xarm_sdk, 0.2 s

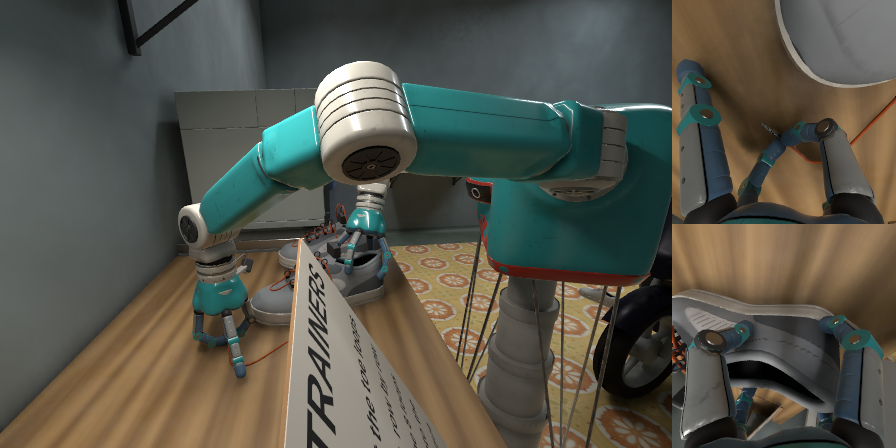R 372 196 62, 8 41 -91, -99 13 -3, 83, tips 0 -50 123, 55 0 123, 0 47 123, -56 0 123. L 544 422 6, 0 1 -100, -66 -75 -1, 0, tips 0 6 111, 94 0 111, 0 -7 111, -93 0 112. Base. Camera 207 803 364, 31 -90 -30, -95 -32 -3
right.set_servo_cartesian([371.8, 195.9, 61.9, -178.4, 24.7, -96.6])
right.set_gripper_position(562)
right.move_thumb(0.0, -49.7, 123.1)
right.move_index(55.3, 0.0, 122.8)
right.move_middle(0.0, 47.1, 123.1)
right.move_ring(-56.4, 0.0, 123.0)
left.set_servo_cartesian([543.7, 421.9, 6.0, -179.4, 0.5, -41.1])
left.set_gripper_position(0)
left.move_thumb(0.0, 6.1, 110.9)
left.move_index(93.9, 0.0, 110.7)
left.move_middle(0.0, -7.1, 111.2)
left.move_ring(-92.8, 0.0, 111.7)
base.move(0.0, 0.0, 0.0)

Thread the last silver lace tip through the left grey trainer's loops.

right.set_servo_cartesian([372.1, 196.0, 61.2, -178.7, 24.9, -96.8])
right.set_gripper_position(461)
right.move_thumb(1.0, -20.6, 117.2)
right.move_index(8.3, 2.0, 110.8)
right.move_middle(10.0, 1.3, 107.0)
right.move_ring(-20.4, 2.0, 119.0)
left.set_servo_cartesian([544.3, 421.5, 20.8, -179.4, 0.5, -41.1])
left.set_gripper_position(2)
left.move_thumb(0.0, 2.2, 108.1)
left.move_index(93.5, 0.0, 111.1)
left.move_middle(0.0, -0.2, 106.1)
left.move_ring(-93.2, 0.0, 111.5)
base.move(0.2, 0.0, 0.0)
